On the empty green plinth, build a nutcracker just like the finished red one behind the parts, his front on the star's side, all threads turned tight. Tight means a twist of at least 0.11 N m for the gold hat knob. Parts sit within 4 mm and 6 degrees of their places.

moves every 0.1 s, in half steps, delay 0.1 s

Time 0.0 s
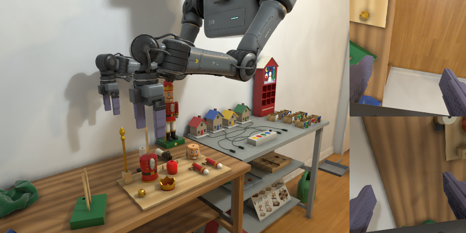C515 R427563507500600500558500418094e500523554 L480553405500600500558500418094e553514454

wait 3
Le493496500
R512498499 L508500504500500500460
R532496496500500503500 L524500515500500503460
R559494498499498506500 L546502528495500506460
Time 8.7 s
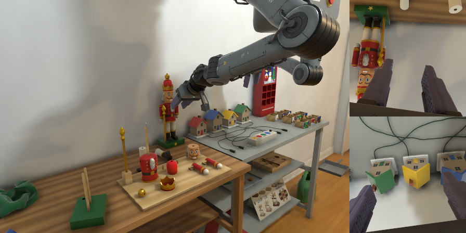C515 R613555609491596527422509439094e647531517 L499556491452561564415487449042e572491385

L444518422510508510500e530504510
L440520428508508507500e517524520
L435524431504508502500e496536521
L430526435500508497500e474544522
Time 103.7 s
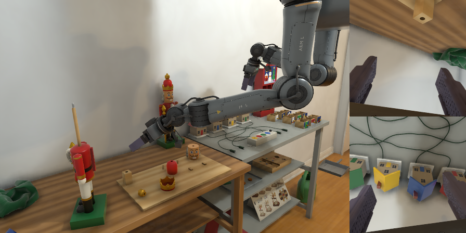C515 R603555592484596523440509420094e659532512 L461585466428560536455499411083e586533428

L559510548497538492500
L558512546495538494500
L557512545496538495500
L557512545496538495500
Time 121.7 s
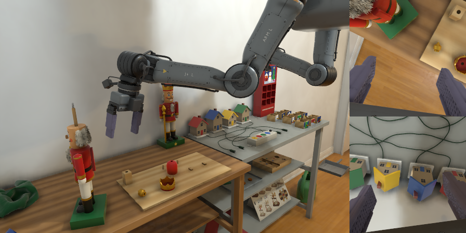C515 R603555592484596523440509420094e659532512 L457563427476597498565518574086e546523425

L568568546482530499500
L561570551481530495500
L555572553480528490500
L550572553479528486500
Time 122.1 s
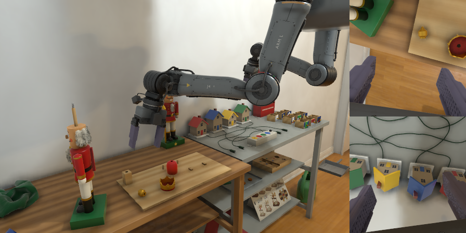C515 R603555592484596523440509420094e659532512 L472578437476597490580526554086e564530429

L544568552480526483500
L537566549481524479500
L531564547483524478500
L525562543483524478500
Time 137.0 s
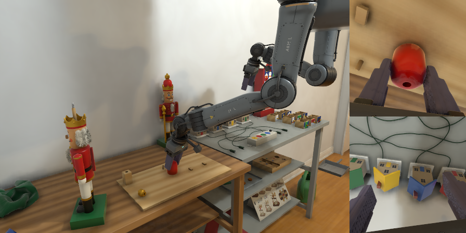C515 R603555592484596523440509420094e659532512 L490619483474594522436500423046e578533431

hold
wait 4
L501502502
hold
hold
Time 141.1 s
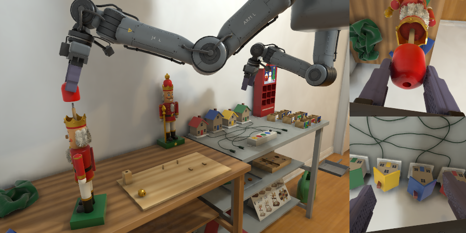C515 R603555592484596523440509420094e659532512 L421523422469594485546501411046e522504422

L502506499
L502512499499500498500
L502516499
L500514500
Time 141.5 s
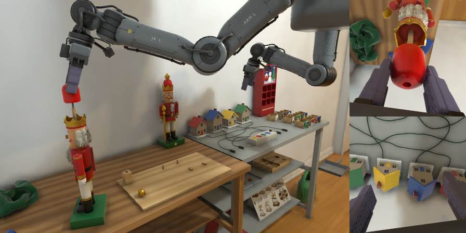C515 R603555592484596523440509420094e659532512 L422525422470594485546500411046e523505422

L500514500
L500514500
hold
hold
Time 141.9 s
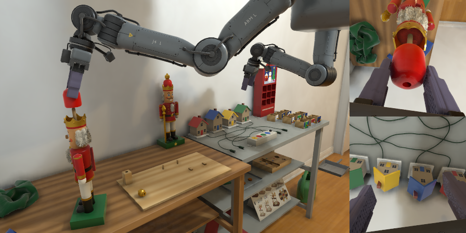C515 R603555592484596523440509420094e659532512 L422528422470594485546500411046e524505422

hold
hold
L500516500
L500534500
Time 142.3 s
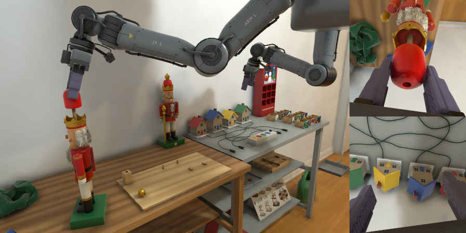C515 R603555592484596523440509420094e659532512 L422529422470594485546500411046e524506422

L501550502
L500554500
L500544500
L500530500500500500516
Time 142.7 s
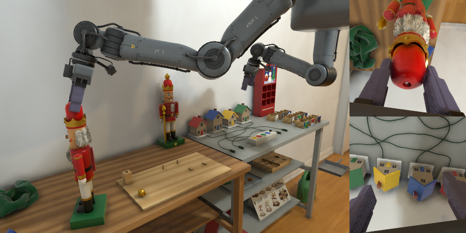C515 R603555592484596523440509420094e659532512 L422539422470594485546500411046e526508422

L500516500
hold
hold
hold
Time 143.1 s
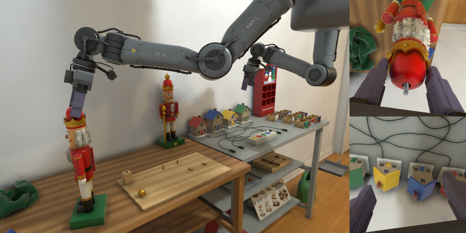C515 R603555592484596523440509420094e659532512 L422542422470594485546500411060e526509423

hold
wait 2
L506478505
L517456510500500500488
L534450515500504500500
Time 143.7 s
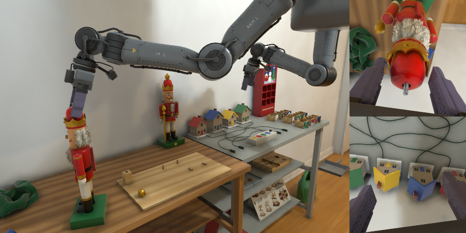C515 R603555592484596523440509420094e659532512 L422540422470594485546500411062e527509423

L549464521499508498500
L555514523500520497500
L555562523502532496500
L557590522502536493500
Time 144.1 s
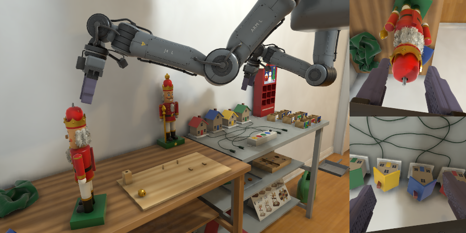C515 R602555592484596523440509420094e659532512 L431535426469594487538500408050e533514422

L553594520501538494500
L549594518501538494500
L548596517501538494500
L545594516501538494500
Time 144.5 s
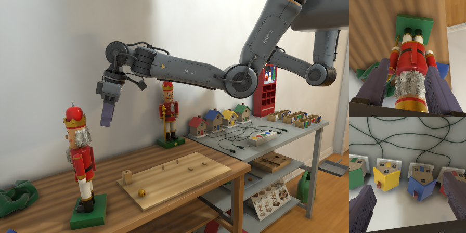C515 R603555592484596523440509420094e659532512 L443555431471596497511500401050e547524428

L545594516499536496500
L545596516499536496500
L542596516499536496500
L539596515498538494500
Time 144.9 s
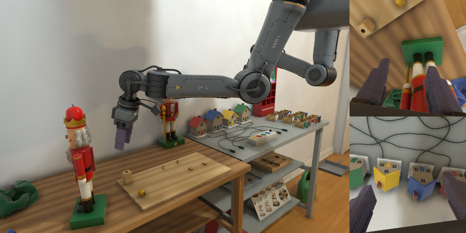C515 R603555592484596523440509420094e659532512 L453576434475597504482500402050e557528432

L539598515498538494500
L535598513499536496500
L531594514499534496500
L521584511498532497500
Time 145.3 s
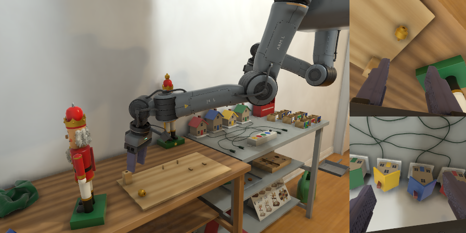C515 R603555592484596523440509420094e659532512 L462598438481598509455500411050e561530431

L513574510498526497500
L505556506499516498500
L499538506500508500500
L500520503500504500500
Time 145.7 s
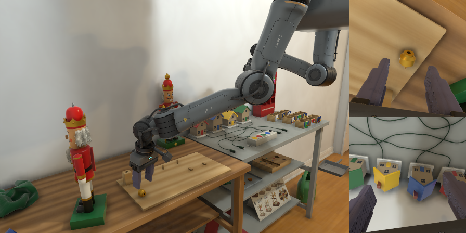C515 R603555592484596523440509420094e659532512 L465614440485598511439500421050e557528427

hold
hold
hold
L495520504
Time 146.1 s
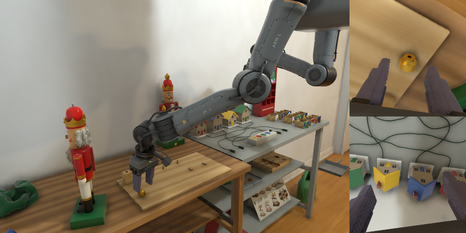C515 R603555592484596523440509420094e659532512 L465617440485598512437500422050e555528427

L491538504500500500460
L491538504500500500460
L494532502500500500460
L497520502
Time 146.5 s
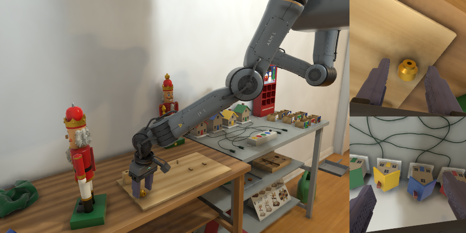C515 R603555592484596523440509420094e659532512 L463624441486598512437500422050e550525428

L498506501
L500500500500500500461
hold
hold
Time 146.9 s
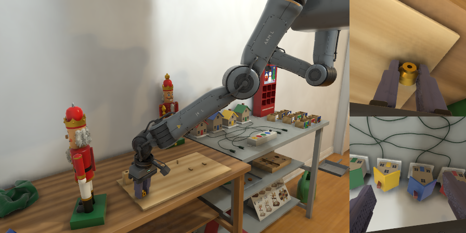C515 R603555592484596523440509420094e659532512 L463626441486598512437500422026e547524428

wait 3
L500478500
L498454501501498502500
L494438502506494508500
L490430500512488516500
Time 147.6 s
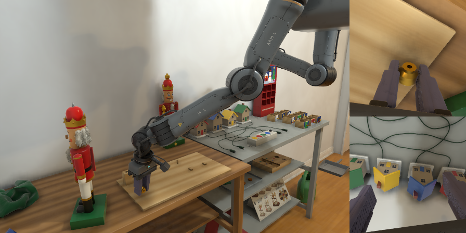C515 R603555592484596523440509420094e659532512 L463621441485598512438500422026e551526428

L486426498517484522500
L483426498519482525500
L480426497518482527500
L479426496516482528500
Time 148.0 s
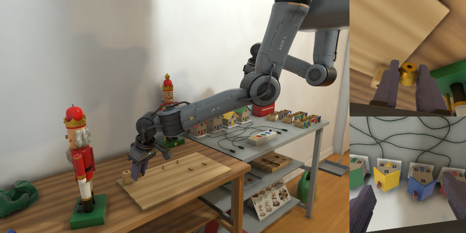C515 R603555592484596523440509420094e659532512 L460605441469593520447500415026e564530430

L478426494515482529500
L477426493515482529500
L475426494513482530500
L474426492513482530500
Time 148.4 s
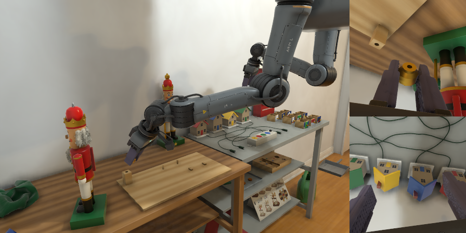C515 R603555592484596523440509420094e659532512 L456588440447581524459500409026e572532436

L473426491511482532500
L472426489509482531500e521498527
L472426489509482531500
L470426487509482531500
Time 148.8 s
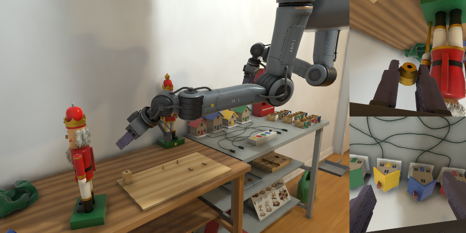C515 R603555592484596523440509420094e659532512 L450572438427564522472500404026e578532441

L469426486507482532500
L468426484506482531500
L468428484504482532500
L467428483503482533500
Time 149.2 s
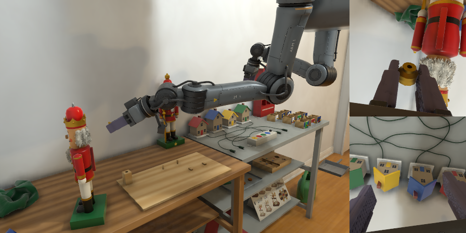C515 R603555592484596523440509420094e659532512 L443556435411544514485500401026e580532445

L467430483503482533500e489492528
L465430481501482532500
L463432481501482532500
L460434477499482531500
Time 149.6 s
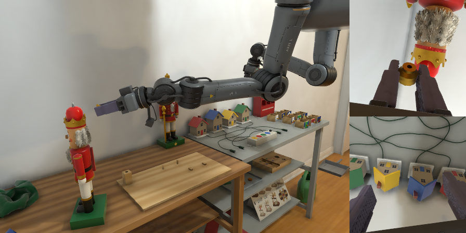C515 R603555592484596523440509420094e659532512 L436540431402521501499500400026e577530451

L459436476499482531500
L456442475497482532500
L453462475496482531500
L456486475496484528500
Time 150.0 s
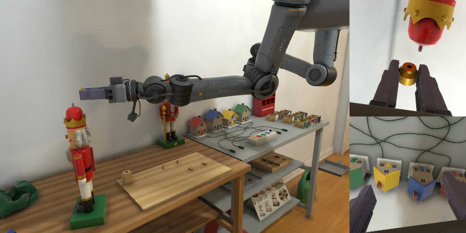C515 R603555592484596523440509420094e659532512 L427526425401497488512500401026e569528452

L472510483497488520500
L490524493497494510500
L499520498
hold
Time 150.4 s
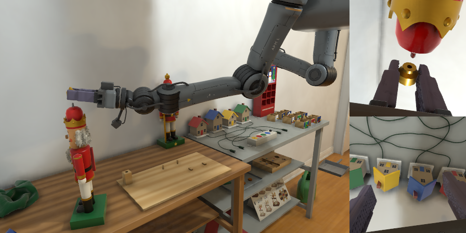C515 R603555592484596523440509420094e659532512 L420527422404481479521500402026e561527450

hold
hold
L500508500
L500516500501500502500
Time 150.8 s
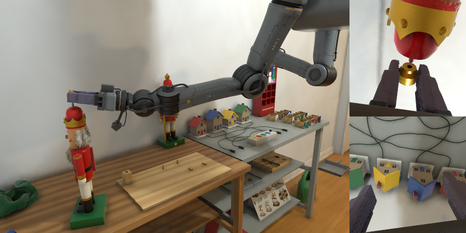C515 R603555592484596523440509420094e659532512 L420528422404481479521500402026e561527450

L500518500
L500518500
hold
L500504500
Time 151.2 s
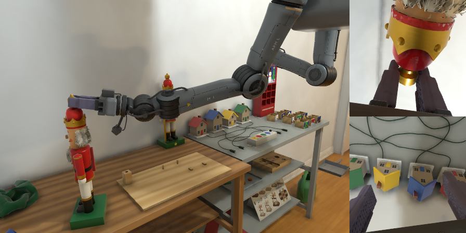C515 R603555592484596523440509420094e659532512 L420531421404481479521500402026e561527449

hold
hold
L500502500500500500518
hold
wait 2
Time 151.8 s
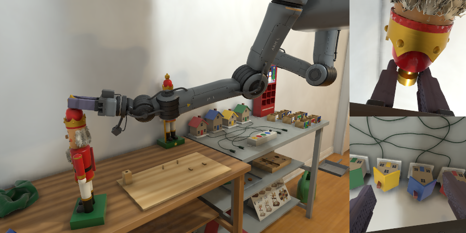C515 R603555592484596523440509420094e659532512 L420532421404481479521500402037e561527449

hold
hold
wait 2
L522504506
L544504509
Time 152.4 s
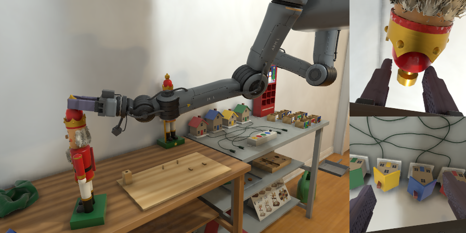C515 R603555592484596523440509420094e659532512 L420532421404481479521500402044e561527449

L551494511501500494500
L542478509502500493500e546502531
L522480506502502496500e523496533
Le500490530
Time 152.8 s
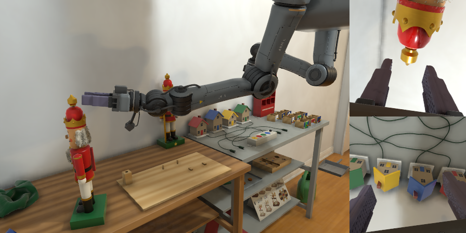C515 R603555592484596523440509420094e659532512 L430529424403484479521501402044e571528454

L500496500499500498508e492488526
L498488501502502486500e502494513
L501478502505504474500e512504499
L500470500506504468500e506502498
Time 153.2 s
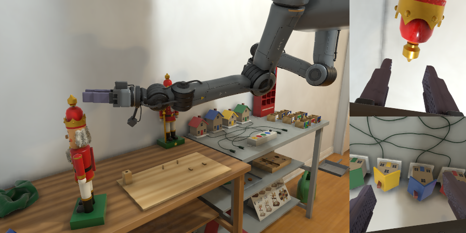C515 R603555592484596523440509420094e659532512 L430527424402492481519500402051e571527459

L498468501506506465500
L497466502507506462500
L497468500507506462500
L497468500505506464500
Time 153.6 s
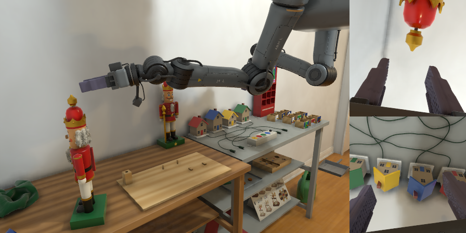C515 R603555592484596523440509420094e659532512 L430520424403519485515500401052e569526460

L496468501505506464500
L496468501505506464500
L494468502504506462500
L493470500504506462500
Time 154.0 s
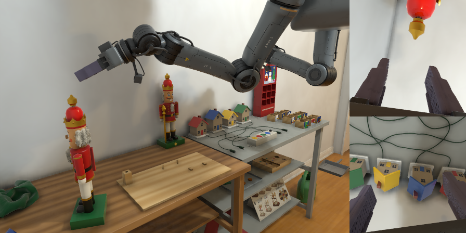C515 R603555592484596523440509420094e659532512 L429513424411545491511500401052e558523459

L490470500502508463500
L486474498502508463500
L482482496504506462500
L478498494504504462500
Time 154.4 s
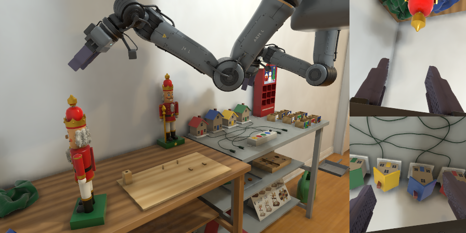C515 R603555592484596523440509420094e659532512 L427507424427568496505500400052e540519440

L477514493502506463500
L482530493501506462500
L488538494499506463500
L492542496501508464500
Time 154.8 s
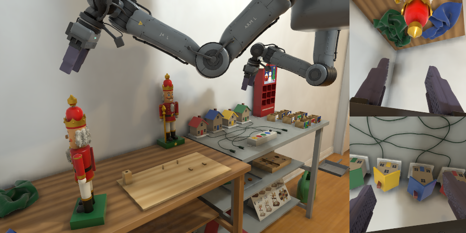C515 R603555592484596523440509420094e659532512 L422511423449586499501500400052e526508427

L497544500501506464500
L500544500499506463500
L500542497498506464500e461448505
L500542500498506464500e458438511
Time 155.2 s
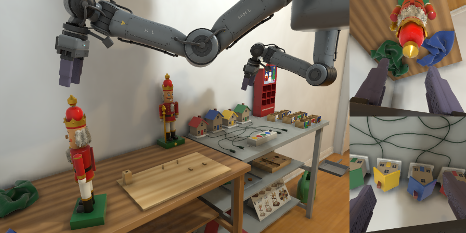C515 R603555592484596523440509420094e659532512 L422521422475597501496500400052e518499426

L502542499499506466500e459432516
L503540498499506473500
L503536498498504481500
L502526499
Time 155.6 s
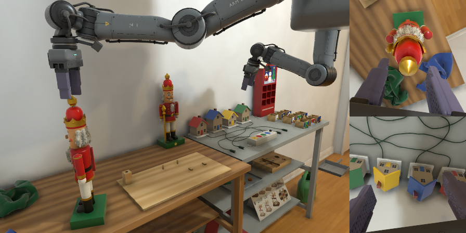C515 R603555592484596523440509420094e659532512 L422529422497600501492501400052e510485428

L500510500
L498502501500500500500
hold
hold
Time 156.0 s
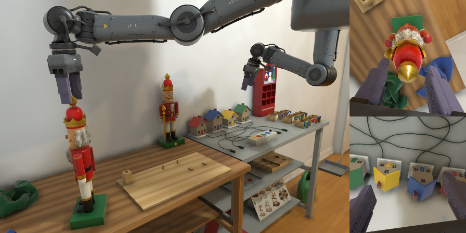C515 R603555592484596523440509420094e659532512 L422532422500600500492500400052e508483429

L502508499500500500481
L502516499500500500472
L500514500
hold
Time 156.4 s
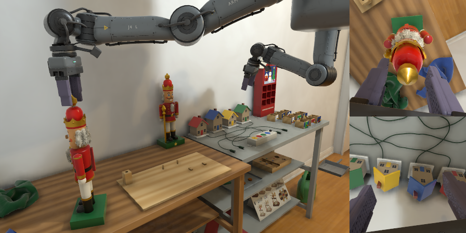C515 R603555592484596523440509420094e659532512 L422534422500600500492500400051e509483430

hold
hold
L500498500500500500496
L500498500500506500500
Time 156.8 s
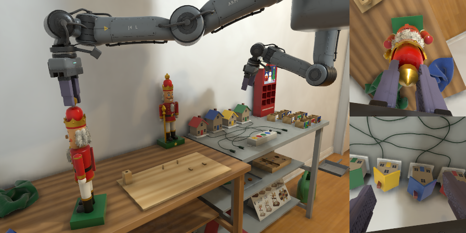C515 R603555592484596523440509420094e659532512 L422534422500600500492500400026e509483430

L500498500500540500500
L500498500500578500500
L500500500500596500500
L500500500500598500500
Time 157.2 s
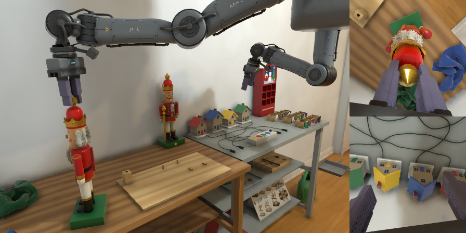C515 R603555592484596523440509420094e659532512 L422534422500600500454500411026e510486429

L500500500500596500500
L500500500500596500500
L500500500500598500500
L500500500500598500500
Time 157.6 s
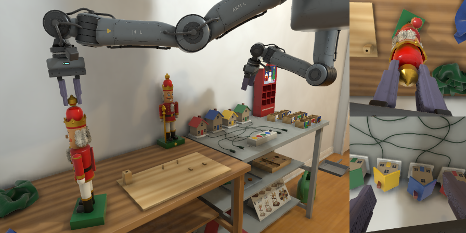C515 R603555592484596523440509420094e659532512 L422534422500600500406500466026e511489427

L500500500500596500500
L499500498500596500500
L499500498500598500500
L500498500500598500500
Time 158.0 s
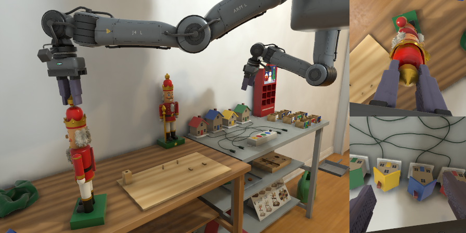C515 R603555592484596523440509420094e659532512 L422534422500600499408500539026e512489426

L500498500500596500500e496492495
L500500500500596500500
L500500500502598499500
L500500500500598497500
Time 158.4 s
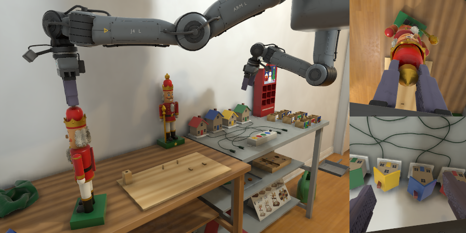C515 R603555592484596523440509420094e659532512 L422534422500600499459500591026e511487424

L500498500499596498500e484460482
L500498500500590500500e479446476
L502498499500556500500
hold
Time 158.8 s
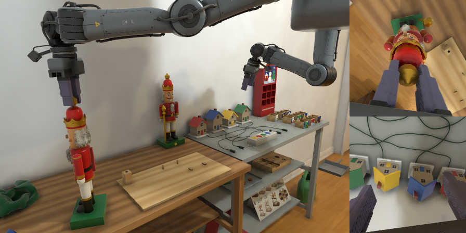C515 R603556592484596523440509420094e659532512 L422534422500600499526501597026e507478420

L500498500500502500500
hold
hold
hold
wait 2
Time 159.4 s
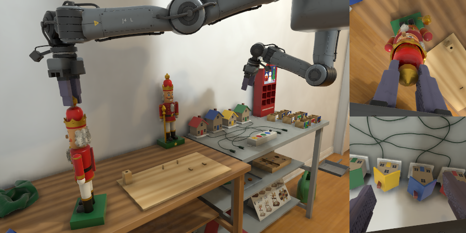C515 R603555592484596523440509420094e659532512 L422534422500600499529501596026e507477419

hold
L497496500
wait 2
L500496500
L500496500500500500510
